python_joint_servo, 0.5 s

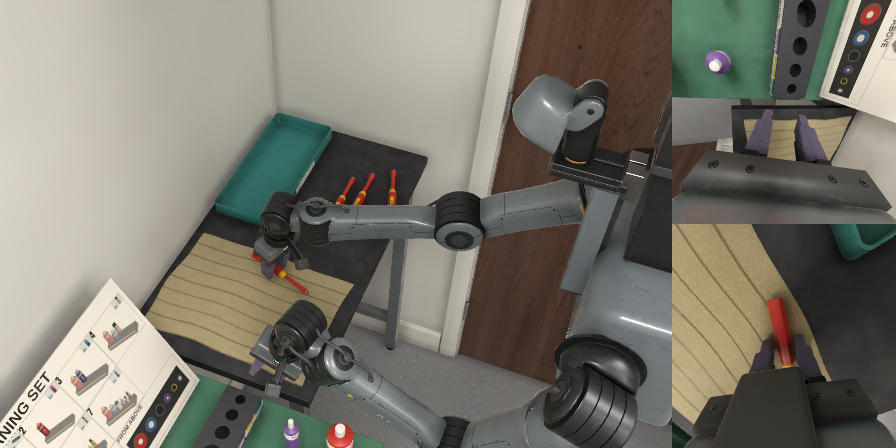R joints 58 -12 -11 29 13 -80 23, 720 -106 856, 16 -6 -99, -35 -94 0, 33. L joints 25 -5 2 106 -14 -109 -79, 579 214 974, 37 -1 -93, 93 -2 37, 33. Torso joints 410. Base. Camera 156 922 2292, 25 -62 -74, -93 -38 0
right.servo_j([1.011, -0.204, -0.198, 0.514, 0.229, -1.393, 0.410])
right.gripper.move(0.033)
left.servo_j([0.429, -0.086, 0.030, 1.847, -0.246, -1.904, -1.383])
left.gripper.move(0.033)
torso.move(0.410)
base.move(0.000, 0.000, 0.000)

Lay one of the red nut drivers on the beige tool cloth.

right.servo_j([1.010, -0.204, -0.198, 0.513, 0.230, -1.391, 0.410])
right.gripper.move(0.000)
